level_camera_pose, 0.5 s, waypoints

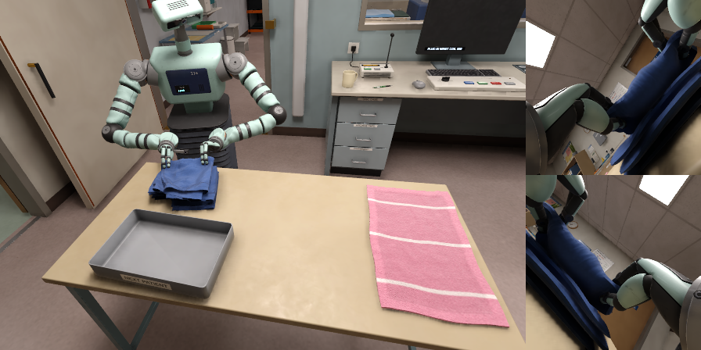R -384 587 859, 13 42 -90, 17 -90 -39, 3, tips 15 25 105, 18 41 105, 3 41 106. L -244 586 868, -1 41 -91, 14 90 41, 3, tips 13 -27 105, 19 -43 106, 3 -43 106. Base. Camera 653, -3 60 80, 100 5 0
R404647465513542410517410461003t500500500i500500500m500500500 L439647467499541409514590541003t500500500i500500500m500500500 B500500500

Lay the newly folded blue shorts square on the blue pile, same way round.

R405647465513540409517409462000t505545474i495472481m502484489 L440647468499540408514591539000t506456473i495530481m501516489
